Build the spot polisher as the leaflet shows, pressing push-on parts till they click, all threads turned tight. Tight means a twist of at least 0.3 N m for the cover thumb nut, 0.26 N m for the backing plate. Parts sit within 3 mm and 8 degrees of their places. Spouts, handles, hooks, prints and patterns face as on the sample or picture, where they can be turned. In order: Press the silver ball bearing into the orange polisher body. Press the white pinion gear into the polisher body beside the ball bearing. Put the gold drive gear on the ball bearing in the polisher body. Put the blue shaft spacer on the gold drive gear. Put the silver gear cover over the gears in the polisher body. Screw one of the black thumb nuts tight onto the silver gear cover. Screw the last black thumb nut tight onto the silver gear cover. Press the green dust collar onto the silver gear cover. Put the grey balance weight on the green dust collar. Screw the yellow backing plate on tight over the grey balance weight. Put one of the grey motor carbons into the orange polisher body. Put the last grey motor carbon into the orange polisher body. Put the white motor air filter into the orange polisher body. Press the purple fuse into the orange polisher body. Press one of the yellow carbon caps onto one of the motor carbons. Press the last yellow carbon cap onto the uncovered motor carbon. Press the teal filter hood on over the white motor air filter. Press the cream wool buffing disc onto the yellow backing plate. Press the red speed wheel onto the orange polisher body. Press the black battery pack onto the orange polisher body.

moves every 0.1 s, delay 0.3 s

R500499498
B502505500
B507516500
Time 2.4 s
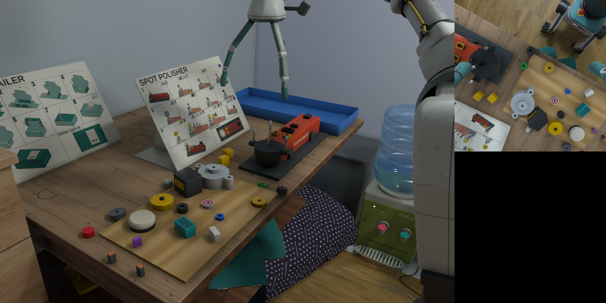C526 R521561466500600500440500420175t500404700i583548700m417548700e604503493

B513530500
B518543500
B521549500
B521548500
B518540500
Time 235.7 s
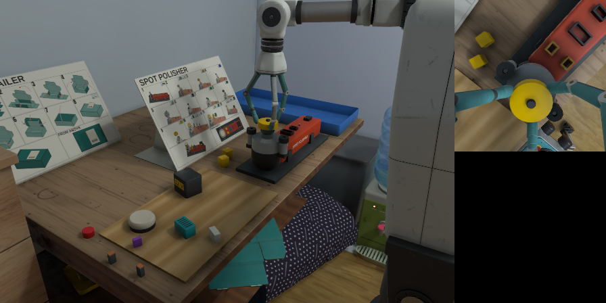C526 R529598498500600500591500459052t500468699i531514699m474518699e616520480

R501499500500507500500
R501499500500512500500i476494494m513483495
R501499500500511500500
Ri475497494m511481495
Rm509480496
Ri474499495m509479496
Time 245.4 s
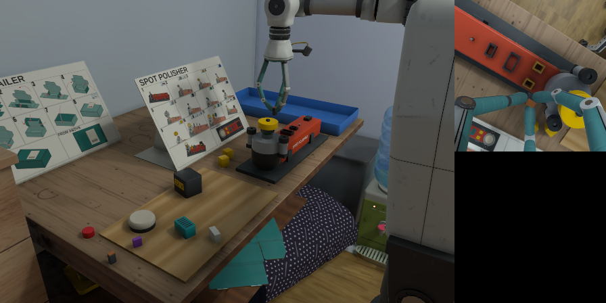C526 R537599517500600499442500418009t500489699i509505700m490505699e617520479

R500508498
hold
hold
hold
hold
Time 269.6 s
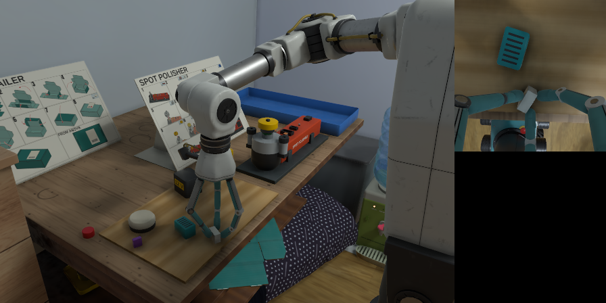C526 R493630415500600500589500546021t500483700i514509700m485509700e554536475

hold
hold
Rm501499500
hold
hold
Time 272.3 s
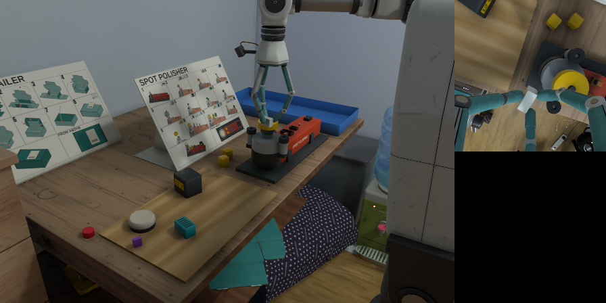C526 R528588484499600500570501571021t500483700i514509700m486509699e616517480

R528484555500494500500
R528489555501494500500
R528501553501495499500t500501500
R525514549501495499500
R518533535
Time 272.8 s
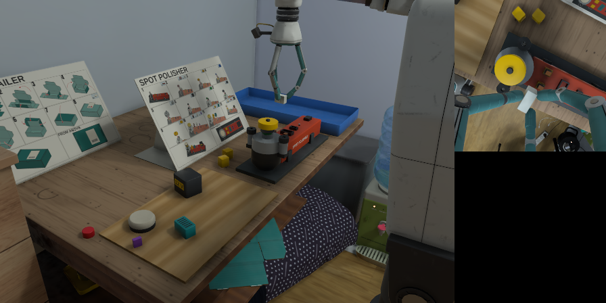C526 R540580509499600499563501577021t500483700i514509700m486509699e623516477

R510548520501498500500t500501499
R504556507
R502556501e497508502
R500547498
R500534498
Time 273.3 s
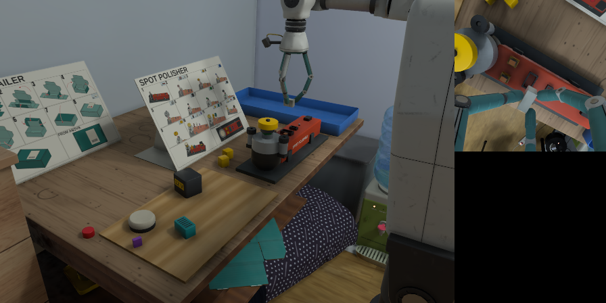C526 R549592526500600499559501581021t500483700i514509700m486509699e623518477

R500519498
hold
hold
hold
hold
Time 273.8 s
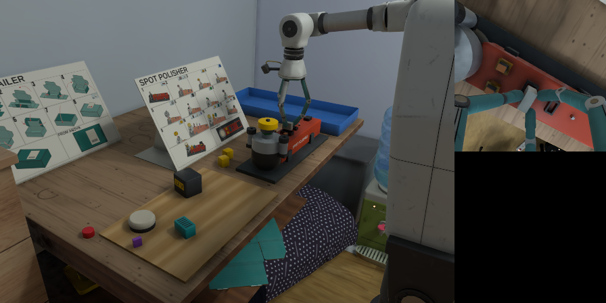C526 R549610526500600500559500581021t500483699i514508700m486508699e623521478

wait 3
R500498498
hold
hold
R500499498
R501501498
R501503498
R501503498
R500503498
R500502498
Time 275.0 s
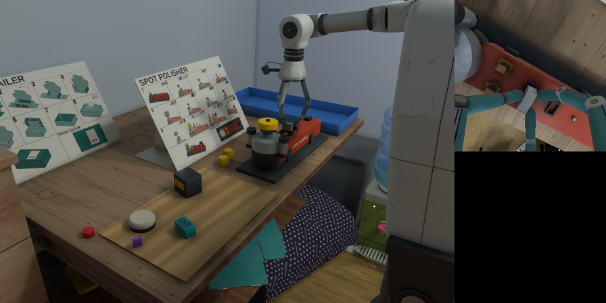C526 R549610526500600500559500581021t500483699i514508700m486508699e623521477

hold
hold
hold
R500502499
R500505499
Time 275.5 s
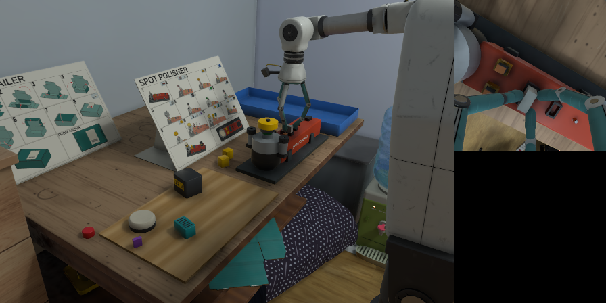C526 R549612526500600500559500581021t500483699i514508700m486508699e623521477

R500505499t500499500i501500500m499500500
Rt500497500i503502500m496502500
Rt500496500i505503500m495503500
Ri505503500
Rt500498500i504502500m498501500
R500499498
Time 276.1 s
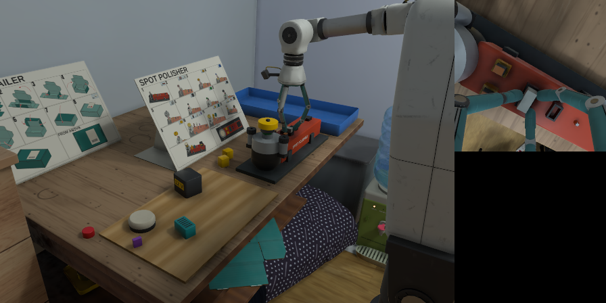C526 R549614526500600500559500581023t500481699i515509699m485509699e622522478

Ri500500501
Ri499500500
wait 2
R501484499
R500469498
R499452497500499500500
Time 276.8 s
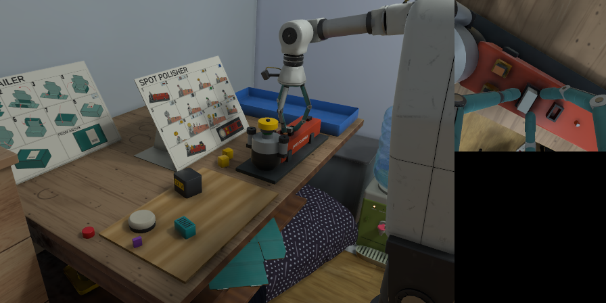C526 R549614526500600500559500581032t500478699i519511699m481511699e622522478

R497444494500497500500t500503500i498498500m502499500
R489441486500494500500t500501500i499499500
R482446476500492500500t500501500i498499500
R472459464500491499500t500501500i499499500m501499500
R465473456500490499500i499499500
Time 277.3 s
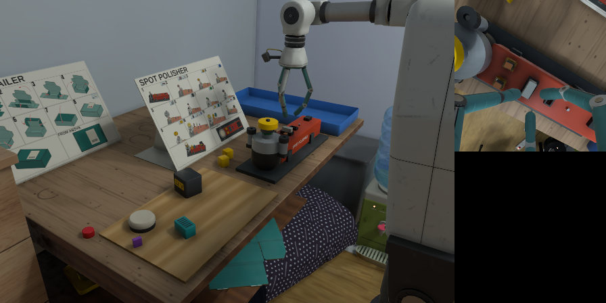C526 R548598525500600500557500582029t500479699i518510699m482511699e624520477

R460488451500488500500e480494507
R459498449500487500500
R460505448500487500500
R460509449499487500500
R460512450499486500500
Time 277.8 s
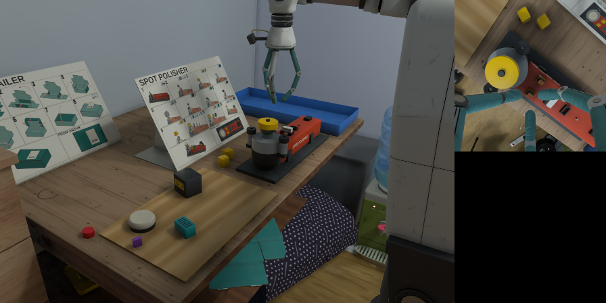C526 R534585509500600500544500590026t500480699i517509699m483510699e619516479

R460513450499485500500
R460514449500484500500
R460514449500484501500e461502504
R459513450500484501500e459501503
R460513450500484501500e458502502
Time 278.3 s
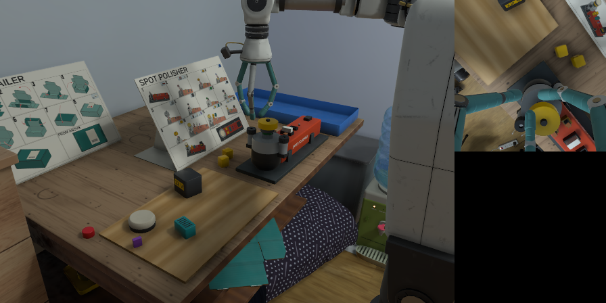C526 R514590485501600500521500598026t500480699i517509699m483510699e603517483

R460514450500484500500e453505500
R460514450499484500500e454506498
R460513449499484500500
R461513449500485501500
R460513450500485501500
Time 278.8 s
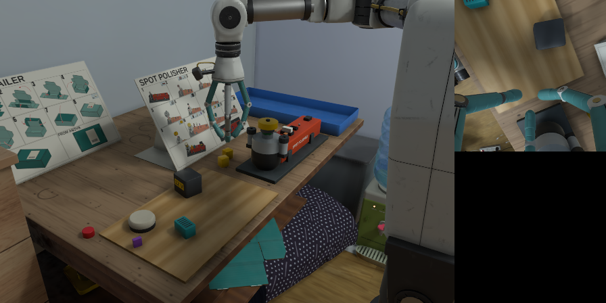C526 R496597464501600500496500600026t500480699i517509699m483510699e582518483

R460514450500485501500
R460513450500485500500
R460513450500486500500
R460513450500486501500e450507478
R460514450500487501500
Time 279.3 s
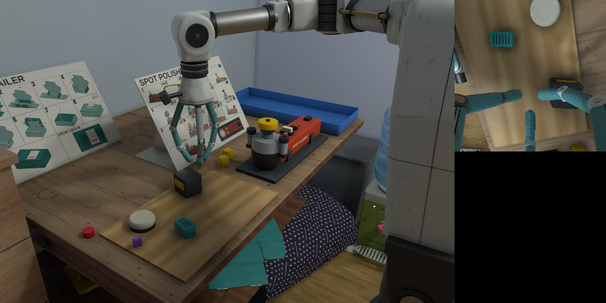C526 R480603444500600500475500597026t500480699i517509699m483510699e563520480

R460514450500488501500
R461516450500489500500
R463521453500490501500
R468528459500491501500
R478531471500493501500
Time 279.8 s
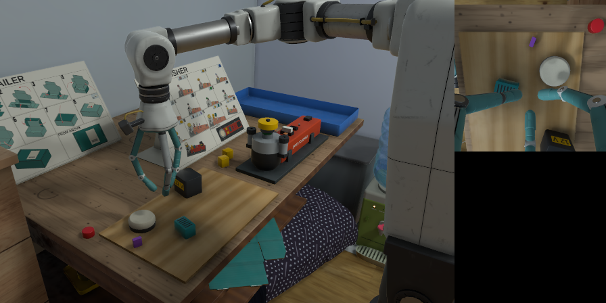C526 R461609423500600500456500590026t500480699i517509699m483510699e539524469

R488531483
R495521493500498501500
hold
hold
hold
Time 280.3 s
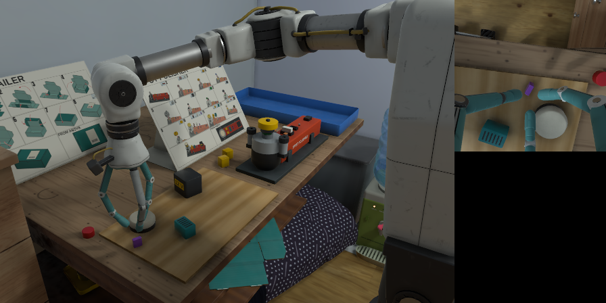C526 R450622409501600500447500585026t500480699i517509699m483510699e523531457

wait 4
R501500499
hold
hold
R500499499
hold
